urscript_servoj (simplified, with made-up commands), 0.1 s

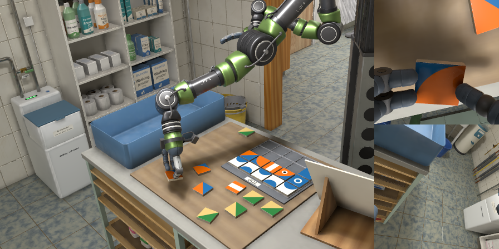R joints 17 -17 129 44 -111 0, 446 -161 195, 73 46 -50, 68 -45 58, 126, tips 0 -75 146, 12 74 147, -12 74 147. L joints 32 45 33 -43 -73 -81, 597 629 59, 10 8 -99, -46 89 3, 36, tips 0 27 129, 12 -26 131, -12 -26 131. Torso joints 784. Base. Camera 306 1659 815, 19 -86 -48, -98 -16 -10
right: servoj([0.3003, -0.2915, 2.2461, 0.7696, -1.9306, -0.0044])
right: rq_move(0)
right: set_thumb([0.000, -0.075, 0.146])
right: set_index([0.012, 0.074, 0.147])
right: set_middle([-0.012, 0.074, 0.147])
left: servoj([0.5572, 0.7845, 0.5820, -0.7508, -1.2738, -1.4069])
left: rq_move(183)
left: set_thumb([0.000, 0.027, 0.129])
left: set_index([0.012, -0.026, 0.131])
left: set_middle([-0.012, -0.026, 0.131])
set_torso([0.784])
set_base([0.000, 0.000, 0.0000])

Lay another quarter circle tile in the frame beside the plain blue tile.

left: servoj([0.5880, 0.8509, 0.4672, -0.6499, -1.4778, -0.9063])
left: rq_move(213)
left: set_thumb([0.000, 0.020, 0.127])
left: set_index([0.012, -0.020, 0.129])
left: set_middle([-0.012, -0.020, 0.129])
set_base([0.000, 0.000, -0.0003])
